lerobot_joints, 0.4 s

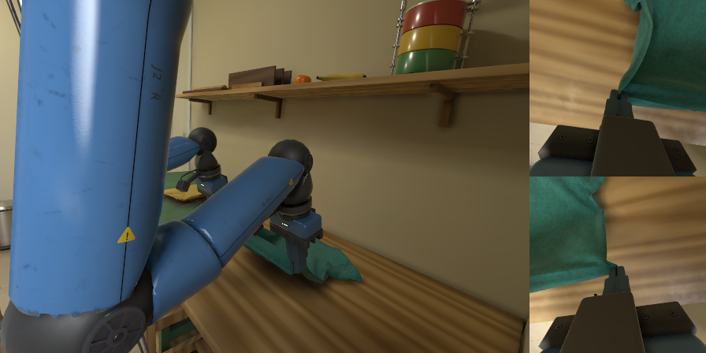R joints -14 -15 129 -4 -99 12, 376 -158 124, 26 0 -97, 1 -100 0, 2. L joints -15 -16 130 -4 -100 14, 370 153 124, 25 0 -97, 0 -100 0, 4. Torso joints 739. Base. Camera 6 -446 397, 65 73 -21, 75 -65 8
{"right_j1.pos": -13.6, "right_j2.pos": -15.3, "right_j3.pos": 129.4, "right_j4.pos": -3.5, "right_j5.pos": -99.4, "right_j6.pos": 12.3, "right_grip.pos": 2, "left_j1.pos": -15.0, "left_j2.pos": -15.9, "left_j3.pos": 129.9, "left_j4.pos": -3.8, "left_j5.pos": -99.8, "left_j6.pos": 14.0, "left_grip.pos": 4, "t1.pos": 739.5, "forward.pos": 0.0, "left.pos": 0.0, "turn_left.pos": 0.0}

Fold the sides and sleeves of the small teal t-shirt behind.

{"right_j1.pos": -14.5, "right_j2.pos": -19.4, "right_j3.pos": 126.6, "right_j4.pos": -1.7, "right_j5.pos": -100.6, "right_j6.pos": 13.7, "right_grip.pos": 3, "left_j1.pos": -15.9, "left_j2.pos": -20.0, "left_j3.pos": 127.1, "left_j4.pos": -1.8, "left_j5.pos": -100.6, "left_j6.pos": 15.7, "left_grip.pos": 6, "t1.pos": 739.5, "forward.pos": -0.1, "left.pos": 0.0, "turn_left.pos": 0.0}
